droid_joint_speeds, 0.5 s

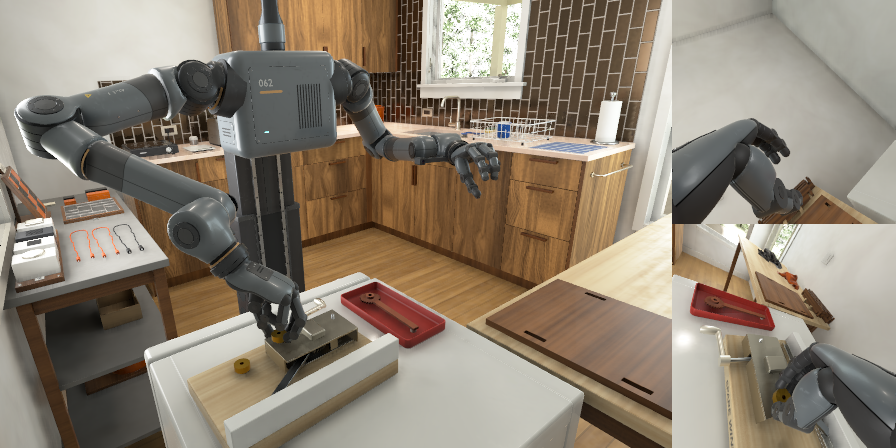R joints 21 81 -51 118 71 -30 -6, 493 -260 84, 1 0 -100, 68 74 1, 17, tips 16 30 123, 25 62 124, 6 65 125, -14 43 56. L joints -26 42 -3 135 38 -12 0, 509 250 254, 70 -30 -65, -60 26 -76, 48, tips 17 -15 124, 26 -79 125, 6 -79 125, -13 -40 66. Torso joints 782. Camera 1046 -507 482, -78 53 -33, 57 82 -4

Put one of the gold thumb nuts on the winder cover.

[-0.70, -0.88, 0.59, 0.11, -1.90, -1.12, 2.07, 0.98, 0.001, -0.001, 0.001, 0.000, 0.000, 0.000, 0.000, 0.000, 0.001, 0.000, 0.000, 0.000, 0.00, 0.01, 0.00, -0.01, 0.01, 0.01, 0.00, 0.50, 0.000, 0.000, 0.000, 0.000, 0.000, 0.000, 0.000, 0.000, 0.000, 0.000, 0.000, 0.000, 0.002]
